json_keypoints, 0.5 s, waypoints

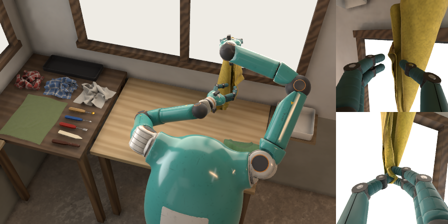R 598 3 1279, 88 8 -46, -20 95 -23, 0, tips 0 -5 142, 12 7 144, -12 6 144. L 543 -23 1041, 90 -42 -13, 42 91 1, 29, tips 0 24 146, 12 -22 147, -12 -22 147. Base. Camera -830 -171 2407, 63 21 -75, 30 -95 -2
{"right": {"points": [492.0, -6.2, 1334.3, 600.0, -6.3, 1280.9, 595.9, 12.7, 1276.4], "thumb": [0.0, -4.8, 141.6], "index": [11.5, 7.0, 144.4], "middle": [-11.5, 6.0, 144.4]}, "left": {"points": [434.6, 26.6, 1056.4, 552.9, -1.2, 1041.1, 532.5, -45.3, 1040.7], "thumb": [0.0, 23.5, 145.8], "index": [11.5, -22.1, 146.7], "middle": [-11.5, -22.2, 146.7]}, "base": [0.0, 0.0, 0.000]}

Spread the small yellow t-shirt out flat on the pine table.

{"right": {"points": [492.0, -6.1, 1334.3, 599.9, -6.1, 1280.9, 595.8, 12.9, 1276.4], "thumb": [0.0, 8.7, 134.4], "index": [11.5, -4.4, 138.7], "middle": [-11.5, -4.8, 138.8]}, "left": {"points": [465.4, 2.5, 1055.6, 585.1, -19.7, 1042.8, 566.9, -64.7, 1042.2], "thumb": [0.0, 24.4, 145.8], "index": [11.5, -22.0, 146.8], "middle": [-11.5, -23.0, 146.8]}}
